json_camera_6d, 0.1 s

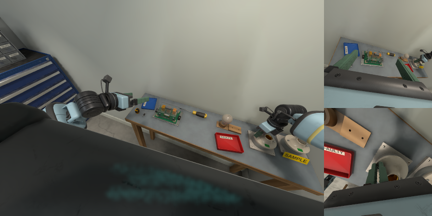R 559 156 630, 0 66 75, 93 -27 24, 8. L -117 -54 525, 61 -20 77, 79 23 -57, 110. Base. Camera 641, 0 -66 -75
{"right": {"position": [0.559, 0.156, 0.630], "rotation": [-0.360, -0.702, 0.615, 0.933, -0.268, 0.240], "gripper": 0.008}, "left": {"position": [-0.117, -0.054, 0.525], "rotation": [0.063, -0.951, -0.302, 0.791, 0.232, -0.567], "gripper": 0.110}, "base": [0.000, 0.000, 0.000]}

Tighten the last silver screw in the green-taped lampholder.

{"right": {"position": [0.561, 0.157, 0.629], "rotation": [0.138, -0.739, 0.659, 0.990, 0.102, -0.092], "gripper": 0.000}, "left": {"position": [-0.118, -0.054, 0.525], "rotation": [0.063, -0.951, -0.301, 0.791, 0.232, -0.567], "gripper": 0.110}, "base": [0.000, 0.000, 0.000]}
